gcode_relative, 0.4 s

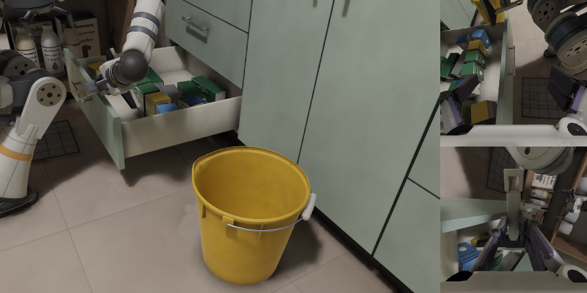R 292 -185 350, 11 83 -54, -6 55 83, 21. L 339 186 398, -9 -76 -65, -96 24 -15, 120. Camera -205 -1077 818, 62 55 -55, 69 -72 7

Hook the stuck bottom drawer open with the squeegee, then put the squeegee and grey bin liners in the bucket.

T1 G91 G1 X17.3 Y-64.7 Z35.0 A-8.5 B1.8 C5.3 S0.0
